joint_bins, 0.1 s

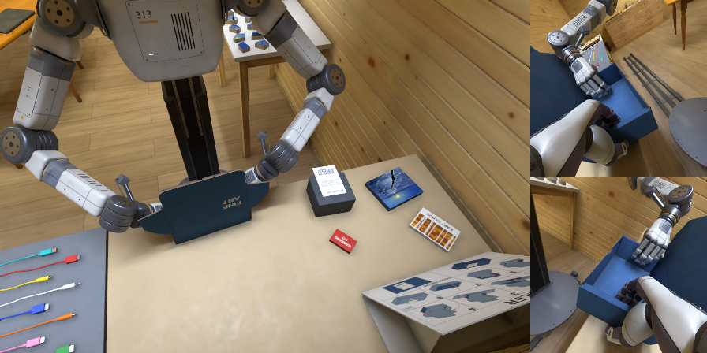R joints 31 36 -55 91 85 -71 -57, 399 -110 820, -23 0 -97, -8 100 2, 45, tips 15 17 124, 21 76 126, 4 78 126, -13 79 122, -27 79 109. L joints 24 42 -52 104 79 -61 -46, 380 103 837, -15 -6 -99, -9 100 -5, 20, tips 16 -33 123, 21 -67 125, 4 -68 125, -12 -75 122, -28 -65 110. Torso joints 793. Base. Camera 919 12 1646, -58 18 -80, 28 96 2

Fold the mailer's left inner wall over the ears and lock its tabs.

128 128 128 128 128 128 128 123 128 128 128 128 128 128 128 128 128 128 127 128 128 128 128 128 128 128 127 128 128 127 11 128 128 128 128 129 128 128 128 128 128 129 128 127 129 127 128 128 128 128
